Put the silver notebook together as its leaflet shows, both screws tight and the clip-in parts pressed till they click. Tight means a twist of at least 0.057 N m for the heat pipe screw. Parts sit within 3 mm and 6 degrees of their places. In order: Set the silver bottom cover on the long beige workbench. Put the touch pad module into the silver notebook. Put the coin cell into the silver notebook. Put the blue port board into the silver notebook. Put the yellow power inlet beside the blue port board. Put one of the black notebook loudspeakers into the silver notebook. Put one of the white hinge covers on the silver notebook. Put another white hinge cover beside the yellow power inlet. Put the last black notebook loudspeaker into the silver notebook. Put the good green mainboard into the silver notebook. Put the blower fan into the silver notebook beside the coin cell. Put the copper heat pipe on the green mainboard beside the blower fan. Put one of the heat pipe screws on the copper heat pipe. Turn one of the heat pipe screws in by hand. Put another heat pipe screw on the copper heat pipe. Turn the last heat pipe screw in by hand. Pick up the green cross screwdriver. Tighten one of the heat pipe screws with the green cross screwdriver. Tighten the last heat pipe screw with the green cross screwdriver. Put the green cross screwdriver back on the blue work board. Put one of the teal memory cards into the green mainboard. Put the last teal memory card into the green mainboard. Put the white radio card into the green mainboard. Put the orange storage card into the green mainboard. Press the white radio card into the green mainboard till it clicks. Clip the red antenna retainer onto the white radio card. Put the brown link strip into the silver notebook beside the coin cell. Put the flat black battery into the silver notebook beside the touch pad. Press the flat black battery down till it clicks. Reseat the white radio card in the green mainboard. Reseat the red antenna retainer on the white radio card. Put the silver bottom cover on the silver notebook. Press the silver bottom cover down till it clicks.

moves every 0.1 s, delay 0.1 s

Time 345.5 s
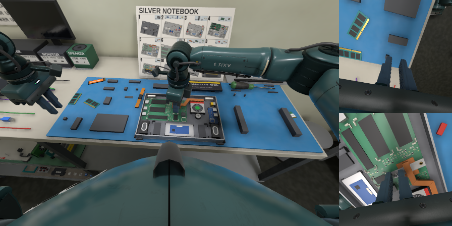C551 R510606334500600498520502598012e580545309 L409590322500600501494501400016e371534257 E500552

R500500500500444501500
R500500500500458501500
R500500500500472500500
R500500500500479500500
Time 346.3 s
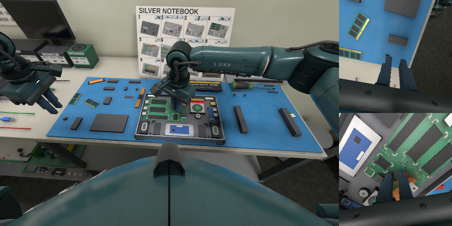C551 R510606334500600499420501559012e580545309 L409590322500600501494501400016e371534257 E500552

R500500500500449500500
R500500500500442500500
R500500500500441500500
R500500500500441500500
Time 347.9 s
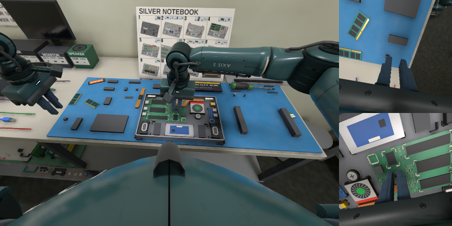C551 R510606334500600499404500527007e580545309 L409591322500600501494501400016e371534257 E500552

R500500500500559500500
R500500500500559499500
R500500500500559499500
R501500500500559500500
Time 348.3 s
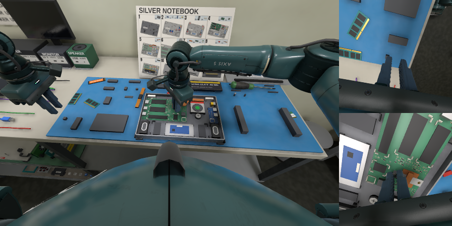C551 R510606334500600499461501592007e579544309 L409590322500600501494501400016e371534257 E500552

R501500500500559500500
R501500500500559500500
R500500500500560499500
R500500500500559499500
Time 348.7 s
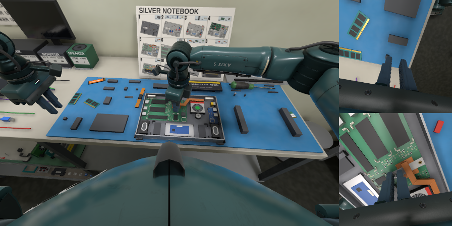C551 R510606335500600499557501582007e580545309 L409590322500600501494501400016e371534257 E500552

R500500499500559500500
R500500499500559500500
R500500499499559500500e500500500
R500500499499559500500
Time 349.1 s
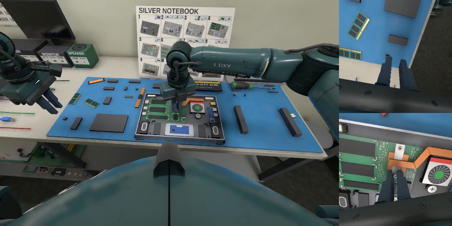C551 R510606335500600499600500507007e580546309 L409590322500600501494501400016e371534257 E500552

R500500499500559500500
R500500499500559499500
R500500499499559499500
R499500499499559500500
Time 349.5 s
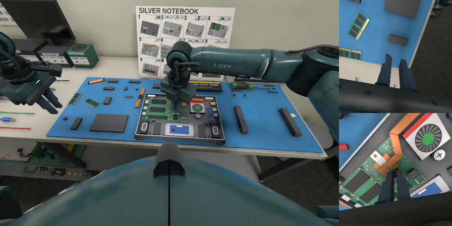C551 R510606335500600499568499426007e580547309 L409590322500600501494501400016e371534257 E500552

R499500499500555500500e500499500
R499500500500535500500
R499500500500512500500
hold
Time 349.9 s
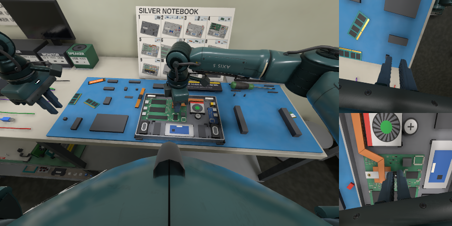C551 R510606335500600499510499401007e580547309 L409590322500600501494501400016e371534257 E500552

hold
R499500500500475501510
R499500500500450501505
R499500500500441500500
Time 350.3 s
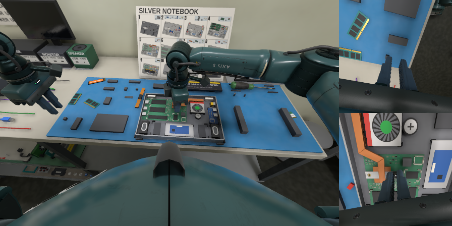C551 R510606335500600499534499406012e580547309 L409590322500600501494501400016e371534257 E500552

R500500500500440500500
R501500500500440500500
R501500500500441501500
R500500500500441501500
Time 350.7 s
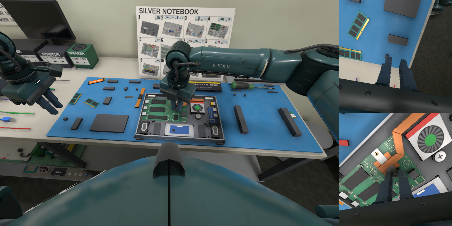C551 R510606334500600499595499469012e580546309 L409590322500600501494501400016e371534257 E500552

R500500500500444500500
R500499500500458500500
R500499501500473500500
R500500501500479500500
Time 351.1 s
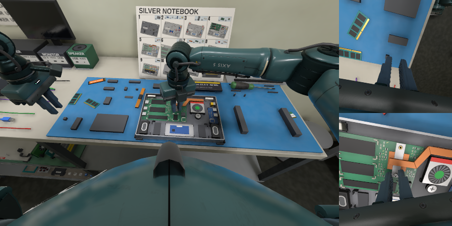C551 R510606334500600498594500535012e580546309 L409590322500600501494501400016e371534257 E500552

R500500500500480500500
R500500500500481501500
R500500500500478501500
R500500499500464500500
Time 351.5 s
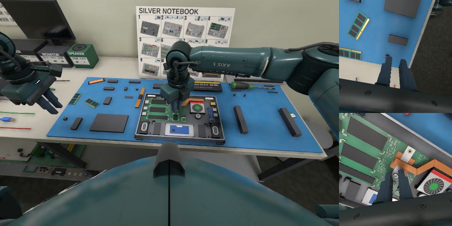C551 R510606335500600498576501566012e580545309 L409590322500600501494501400016e371534257 E500552

R500500500500449500500
R500500500500443500500
R500500500500442500500
R500500500500441501500
